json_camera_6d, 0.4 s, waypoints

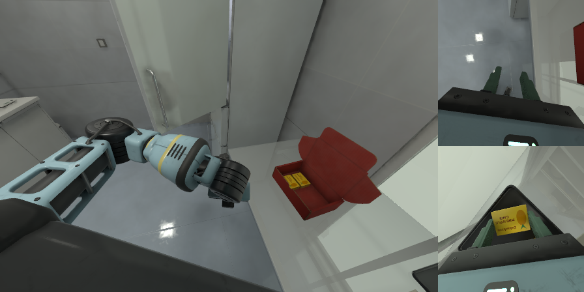R 765 452 309, 25 81 54, -40 59 -70, 68. L 31 168 497, 3 45 89, 99 7 -7, 41. Base. Head 14 40. Camera 595, 0 -76 -65
{"right": {"position": [0.765, 0.452, 0.309], "rotation": [0.881, 0.042, -0.471, -0.402, 0.591, -0.699], "gripper": 0.068}, "left": {"position": [0.031, 0.168, 0.497], "rotation": [0.098, -0.891, 0.443, 0.995, 0.073, -0.073], "gripper": 0.041}, "base": [0.000, 0.000, 0.000], "head": [0.245, 0.705]}

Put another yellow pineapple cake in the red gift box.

{"right": {"position": [0.700, 0.381, 0.339], "rotation": [0.976, 0.206, -0.075, -0.193, 0.647, -0.738], "gripper": 0.067}, "left": {"position": [0.031, 0.168, 0.497], "rotation": [0.098, -0.891, 0.443, 0.995, 0.072, -0.074], "gripper": 0.041}, "base": [0.000, 0.000, 0.000], "head": [0.247, 0.705]}
